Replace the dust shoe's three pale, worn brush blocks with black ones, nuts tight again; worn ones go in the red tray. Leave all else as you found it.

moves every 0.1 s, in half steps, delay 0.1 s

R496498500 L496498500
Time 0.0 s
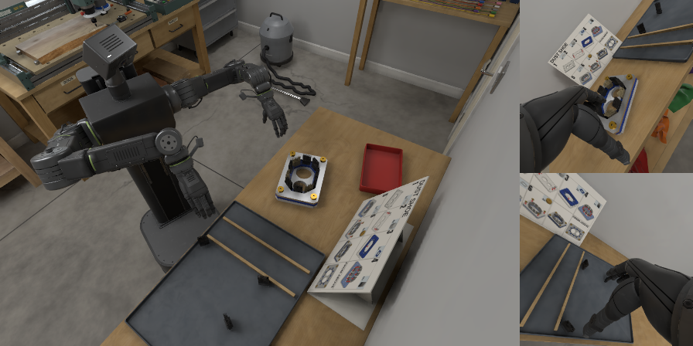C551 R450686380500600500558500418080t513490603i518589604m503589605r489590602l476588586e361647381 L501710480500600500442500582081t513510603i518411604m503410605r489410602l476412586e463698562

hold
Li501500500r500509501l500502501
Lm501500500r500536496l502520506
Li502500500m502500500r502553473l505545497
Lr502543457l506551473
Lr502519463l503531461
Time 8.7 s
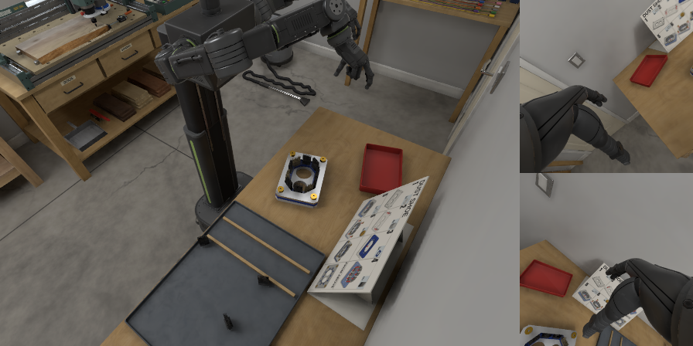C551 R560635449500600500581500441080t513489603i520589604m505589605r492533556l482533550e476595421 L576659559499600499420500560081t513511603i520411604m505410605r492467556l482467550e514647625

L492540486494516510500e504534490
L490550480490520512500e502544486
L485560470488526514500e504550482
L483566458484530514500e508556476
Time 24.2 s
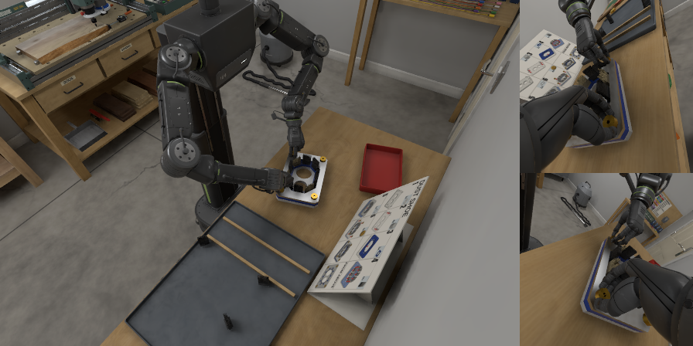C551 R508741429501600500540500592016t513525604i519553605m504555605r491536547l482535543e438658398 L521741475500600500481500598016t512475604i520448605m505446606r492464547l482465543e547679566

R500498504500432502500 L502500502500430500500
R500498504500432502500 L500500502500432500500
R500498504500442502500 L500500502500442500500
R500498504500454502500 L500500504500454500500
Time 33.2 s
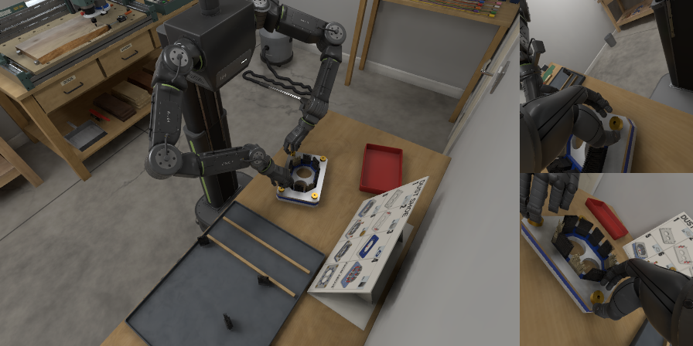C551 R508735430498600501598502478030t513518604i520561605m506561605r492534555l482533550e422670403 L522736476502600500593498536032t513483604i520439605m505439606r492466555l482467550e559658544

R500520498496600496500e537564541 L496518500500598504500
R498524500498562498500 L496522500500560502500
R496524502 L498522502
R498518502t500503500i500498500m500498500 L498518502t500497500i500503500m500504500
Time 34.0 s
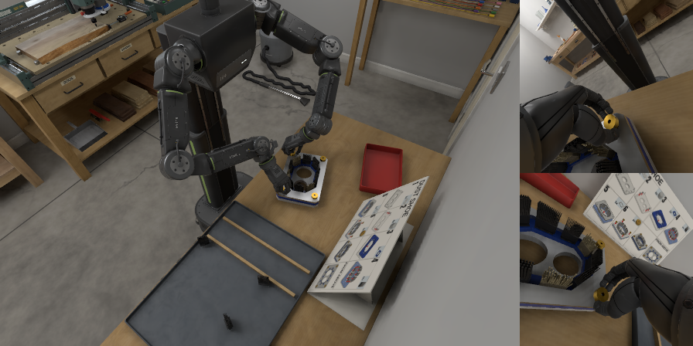C551 R508740429501600500573500431022t513522605i520557605m506557605r492534555l482533550e426678409 L522740475500600500599500484022t513479604i520444605m505444606r492466555l482467550e556662533

R500500500500486500500t500499500i500496500m500496500 L498500502500486500500t500496500i500506500
R500500500500470500500t500503499i500499500m500499500 L500500502500470500500t500496499i499502499m500504498e508496520
R498500502500442500500t501511497i499497499m499497499r500500499l500500499 L500500502500442500500t501490497i499504498m500508497r500500498l500500498
R498498502500416500500t501518494i499494498m499495497r500500497l500500498 L500500502500414500500t501488496i498505498m499508497
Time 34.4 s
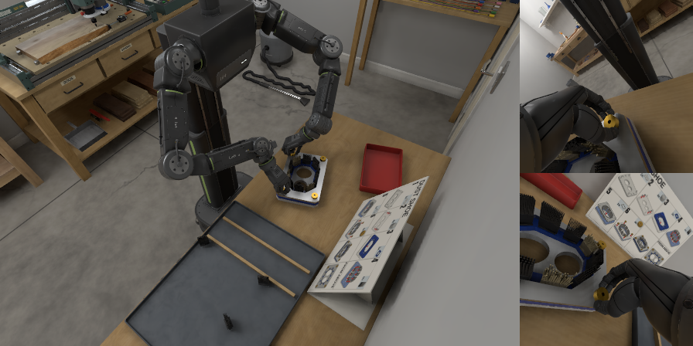C551 R508741429500600500578500438019t513523605i520555605m506555605r492534555l482533550e425676407 L522741475500600500600500493019t512477604i520446606m506445606r492466555l482467550e557661535

R498498502500396500500t501518494i499493498m500493497l501500498 L500498500498396500500t502487496i499507498m499509497r500500498l501500498
R498498500500386500500i499492498m500492497l501500498e495422454 L500498502498386500500t502485496i499508498r500500498l501500498e519484576
R498498502500384500500t500516495r500500498l501500498 L500498502498382500500t502484495i499509497m500509496r500500498
R498498502500386498500r500500498l500500498 L500498502498386502500r500500498l500500498
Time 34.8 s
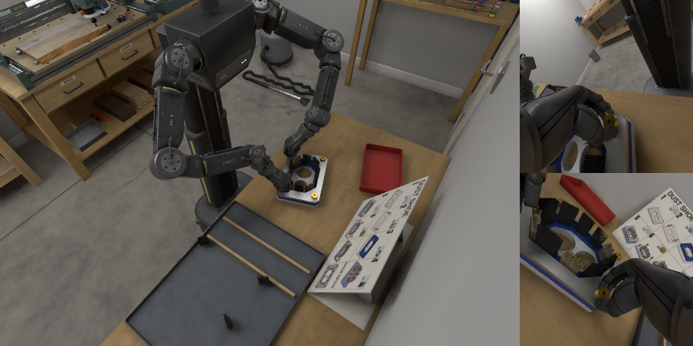C551 R508741430499600500599501486016t513525604i520554605m505555605r492534552l483533547e423666401 L522741475502600501590498544017t513476604i521447605m505447605r492466552l483467547e559659546

R498496500502406498500r500500498l500500498 L498498502496404504500r500500498l500500498
R500496498502426498500e563420471 L496496502496426504500i497509497r500500498
R500496500502444498500m500491497r500500498l500501498 L496498502496442504500
R500496500500452498500 L496498502496450502500m500508497r500499498l500499498
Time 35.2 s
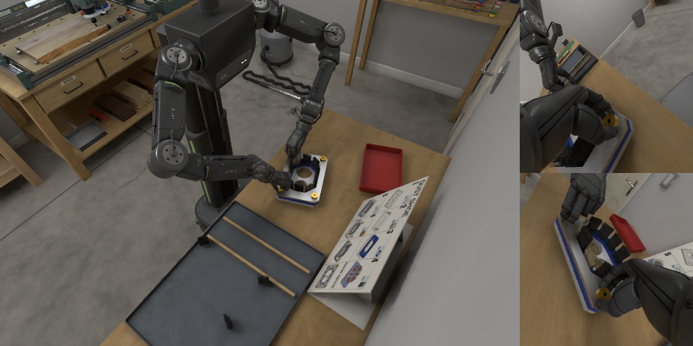C551 R508741430500600500593500536016t512525604i520553605m505555605r492533550l483533545e431654396 L522741475501600501557499582017t513476604i520447605m505447605r492466550l482467545e560660553

R500498500498454500500 L498498502498452500500
R500498496496450500500r499501499l500501499 L498498502498446500500
R500498498496442500500 L498498502498440500500
R500498500498434500500 L498498502498432500500t503483495r499499499l500499500
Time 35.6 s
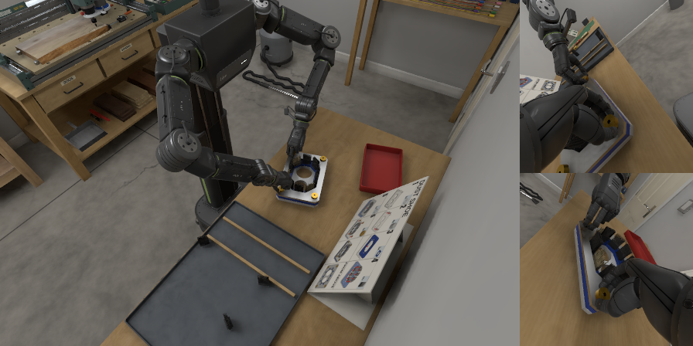C551 R508741429500600500581500558016t514526604i520554605m505555605r492534548l482534543e440646395 L522741475500600500534500594017t512476604i520447605m505447605r492465548l482466543e555668561

R498498502502420500500 L498498500498420498500
R498498502502404500500t497515495i498491497r500501499l500501500e526546518 L498498500500404498500e435580531
R498498504502392500500 L500498500500392498500
R498498504502384500500 L500498502498386500500
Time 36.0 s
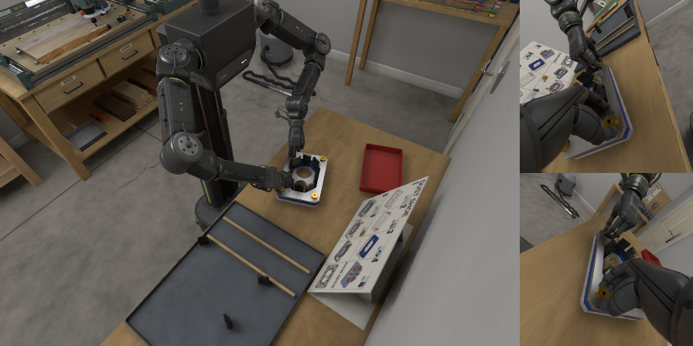C551 R508741429501600499550501587016t514526604i520554605m505555605r491535547l482535543e441653397 L522741475500600500492500600017t511476604i520446605m505446605r491464547l482465543e546680566

R500498504502398502500 L502498502498398500500
R500498504502422502500 L500498502498420498500
R500498504500450502500 L500498502500448498500
R498498504
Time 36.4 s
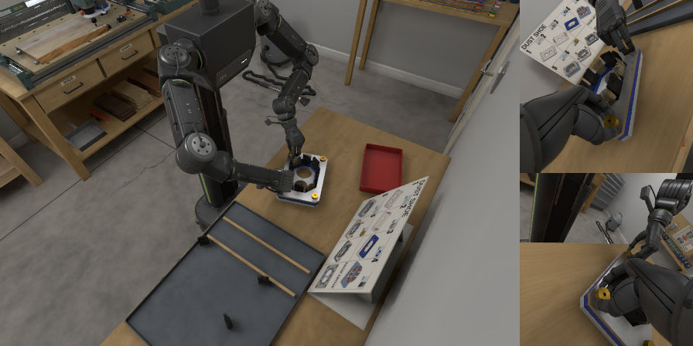C551 R508741429501600500502500600016t513525604i520554605m505555605r491535547l482535543e450656400 L522740475500600499444500583017t512476604i520446605m505447605r491464547l482465543e536689565

Lt504484495
Lt504489497i499507498m500505498l500500499
hold
R498498504
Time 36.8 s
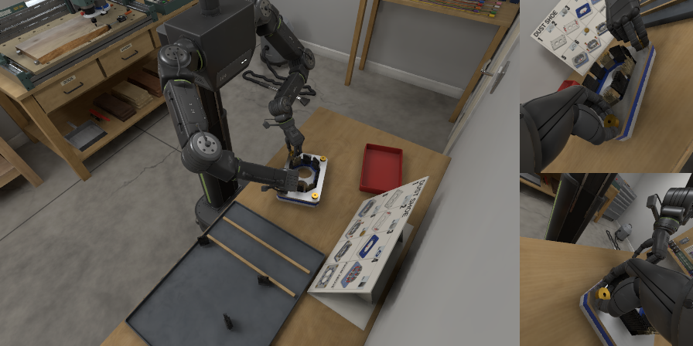C551 R508741429501600500494500600016t512525604i520553605m505555605r491535547l482535543e451656401 L522740475500600500438500578017t513477604i520446605m505447605r491464547l482465543e535690565

Ri499494498r500501500 Lt502489497i499506498
Rt500508498i500497499m500496498 Lt501495499i499503499m500502499
Rt500500499i500501500m500501500r500499500 Lt500501500i500499500m500499500
R498494502500504500500t500499500r500499500 L498496502500504500500
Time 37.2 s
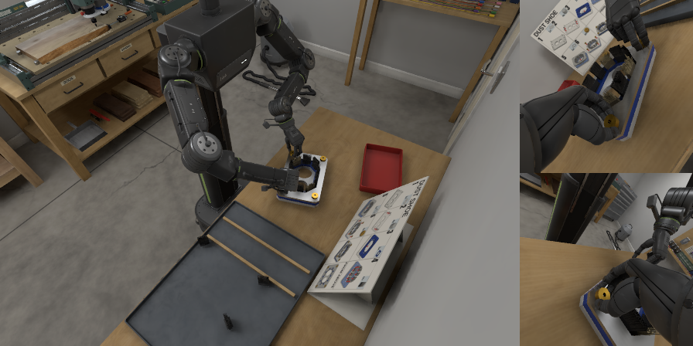C551 R508741429500600500494500600018t513524604i520554605m505555605r492535547l482535543e451656401 L522740475501600500438500578019t513478604i520446605m505446605r491464547l481465542e535691565

R498488502500508500500t500499500i500502500m500502500e496488494 L498488502500510500500t500501500i500498500m500498500e516488500
R498480502500520500500t500499500i500502500m500502500 L498482502500522500500t500502500i500498500m500498500e526478504
R498474502500534500500t500498500i500504500m500504500 L498474502500534500500t500503500i500497500m500497500e536468507
R498474502500560500500t500496500i500505500m500504500r500500502l500499501 L498476502500560500500t500504500i500495500m500494500r500501503l500500502e550452513
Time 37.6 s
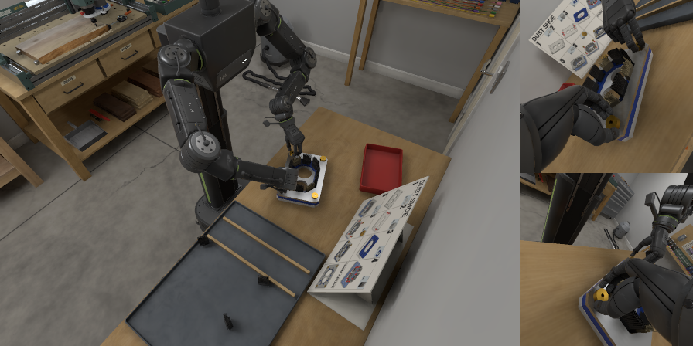C551 R508738429500600500502500600023t512522604i520556605m505558605r492535547l482535543e449654399 L522738475501600500445500584024t513480604i520443605m505444605r491464547l481465542e538688565

R500476502500590500500t500496500r500499505l501498503 L498478502500590500500m500495500l500501503e568430513
R498482502500612500500l501497504 L500482502500612500500r501502504l501502505e580410504
R500486500500624498500l500499504 L500484502500622502500r500501504l501501502
R500488500502618498500i500501500r500500502l500500503 L502486502500616502500r500500504l500500501
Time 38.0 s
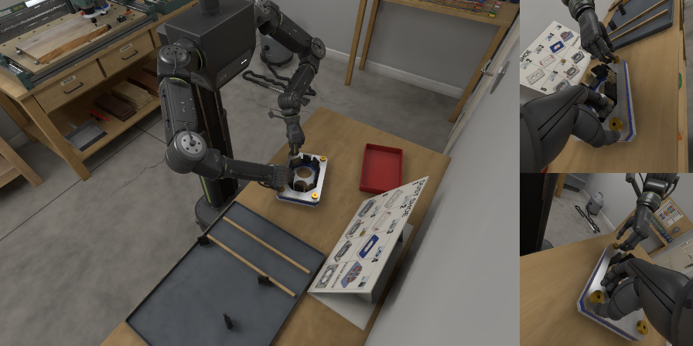C551 R508736429499600498551503586030t512518604i520560605m505561605r492534552l482533547e440649395 L521736475501600501494499600031t513483604i520439605m505439605r492466552l482467547e549677566

R500490504504602496500r500500502l500500502 L502488502498600502500l500500501
R498490510506582496500e476480492 L504490502498584502500r500500502
R498490512506572496500r500500502l500500501e450530501 L504494502498574502500l500500501
R498494510504576498500 L504496500500576502500l500500501
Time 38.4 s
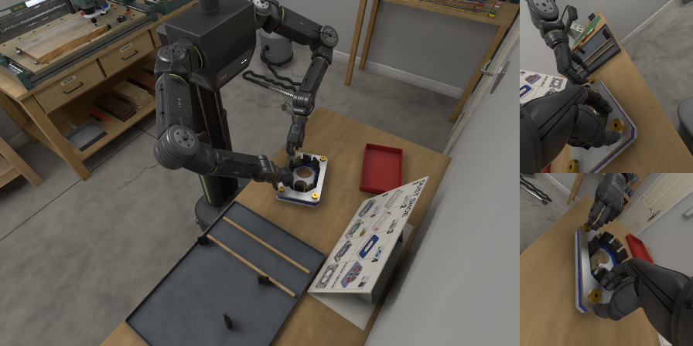C551 R508735430499600500586501551030t512518604i520561605m505561605r492534554l482533549e435645394 L522735476501600500543500590032t513483604i520439605m505439605r491466555l482467548e558664560

R500498502500594498500 L502498500502592500500r500500501l500500501
R502500496498616498500 L502500500502612500500l501500501
R502502492496632496500 L500502498500626500500l501500501
R504504492496640494500e487598546 L498504498500636504500
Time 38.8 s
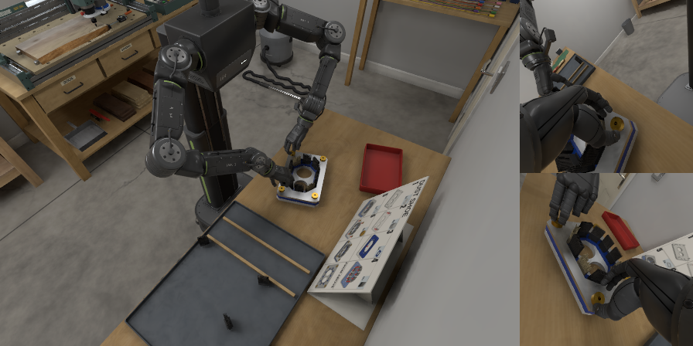C551 R508735430498600501600502501030t512518604i520561605m505561605r492534555l482533550e425660398 L522735476503600501583497556032t513483604i520439605m505439605r491466556l482467549e561657550

R502508494496642494500e517594550 L496508498500638504500l500500501
R502514498498626494500 L496512500500624504500
R500522500498588496500 L496520500500586504500
R498524502 L496522500
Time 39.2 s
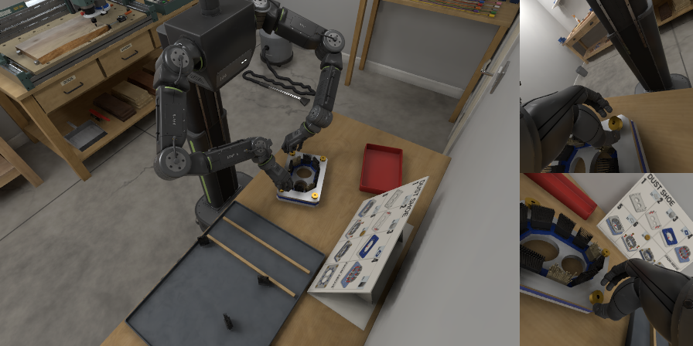C551 R509737429501600501579500439031t512518604i520561605m505561605r492534555l482533550e427673405 L522737475501600499600499494032t513483604i520439605m505439605r491466556l482467550e557660536

R496524502 L496520502
R498516502 L498516502
R498510502e490526520
R500504502e477540532
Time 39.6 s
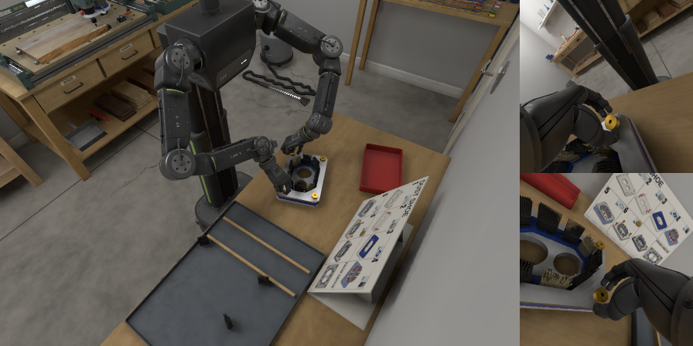C551 R509740429501600500573500432031t512518604i520561605m505561605r492534555l482533550e428676407 L522740475500600500599500486032t513483604i520439605m505439605r491466556l482467550e556662533

Re467552545
Re465556551
Rt500504500i500496500m501495500e469550549 Lt500495500i500505500m500505500
hold
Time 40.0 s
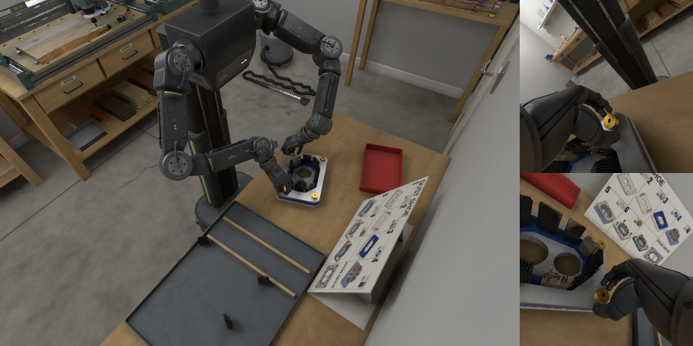C551 R509740429500600500573500432029t512518604i520560605m505560605r492534555l482533550e423684414 L522740475500600500599500486029t513482604i520440605m505440606r491466556l482467550e556662533

Rt500504500m500495500 Li500505500m500506500
Rt500504500i500496500m500495500 Lt500496500i500505500m500506500
R498498502500494500500m500495500 L498500502500494500500t500496500i500505500m500506500
R498498502500482500500t500499500i500496500m500501500 L498498502500482500500i500501500m500500499
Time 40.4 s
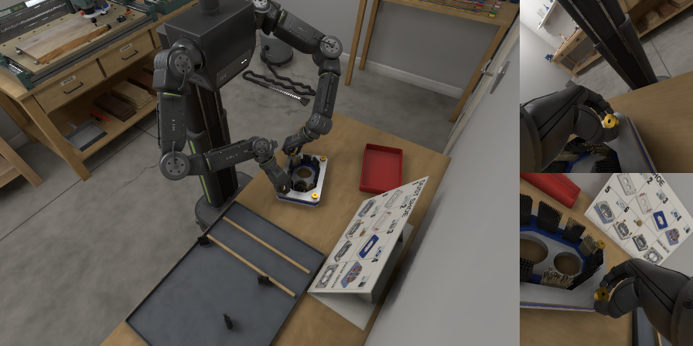C551 R509740429500600500574500432020t513522604i520555605m506555606r492534555l482533550e421686416 L522740475500600500599500486020t513477605i521445606m505446606r491466556l482467550e556662533

R498498502500460500500i500496500m500501499 L500500502500460500500t500495499i499503499m500503498r500500499
R498500502498430500500t500503499i500499500m500497499 L500500502500432500500t501488497i498506498m500507497r500500497l500500498e515496552
R498500502498406500500t501511498i499497499m500493498r500500499l500500499 L498500502500408500500t502483494i498510497m500510496l501500498
R496498500500392500500t501517495i499494497m499491497r500500497l501500498 L498498502498392500500
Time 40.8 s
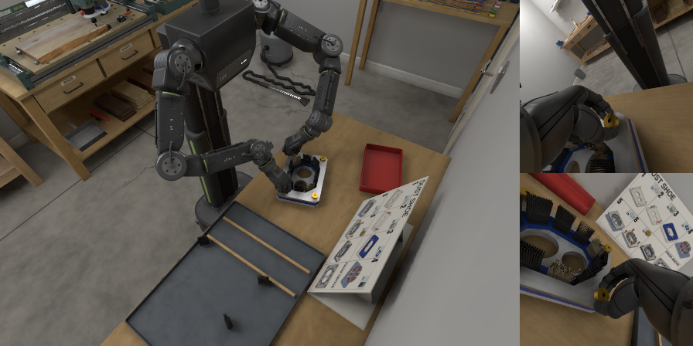C551 R509741429500600499590500457019t513522604i520554605m506554605r492534555l482533550e419681411 L522741475501600500599499515017t512476604i520446605m505447605r492466553l482467548e557662540

R496498502502386500500t501518495i499492498m499490497 L500498502498386500500t503483495i499511497m499509497r500500498l501499498
R496498502502384500500i499492498r500500498l501500498 L500498504498382500500r500500498
R496498502502384500500t501516495m500490496r500500498l500500498 L498498504498382502500t504483495r500500498l500500498
R498498500502384498500i499491497r500500498 L494498504496384504500
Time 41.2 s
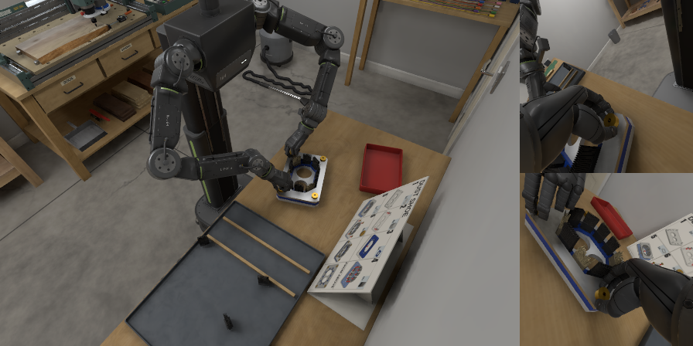C551 R508741430499600499598501517017t512524604i520554605m505554605r492534552l483533547e421669402 L522741475503600502572497569016t512475604i521446606m505448605r492466551l482466546e560660551

R498498496500386498500r500500498l500500498 L494498502494384504500r500500498l500500498
R500498494500386498500 L494498500494384502500
R500496498500386498500r500500498l500501498 L496498500496382500500
R500496500502384498500e572506509 L500498500496380498500t506482494i498509497r500499498l500499499
